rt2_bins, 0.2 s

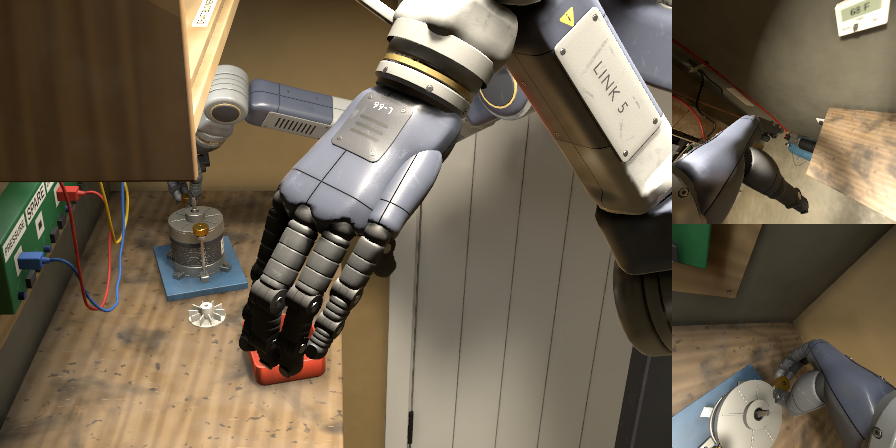R 435 -609 975, 0 0 -100, 21 -98 0, 15, tips 14 32 124, 23 60 124, 5 64 126, -10 41 57, -22 42 51. L 628 278 1352, 4 -8 -100, -93 -36 -1, 96, tips 15 12 123, 21 -106 124, 4 -106 125, -13 -107 122, -28 -104 102. Base. Camera 851 721 1678, -40 -78 -48, -89 46 0

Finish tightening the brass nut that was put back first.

0 128 128 128 128 128 128 255 127 124 130 128 129 128 128 130 129 128 128 128 128 128 128 128 128 128 128 128 128 0 128 128 128 128 128 128 128 128 128 128 128 128 128 128 128 128 128 128
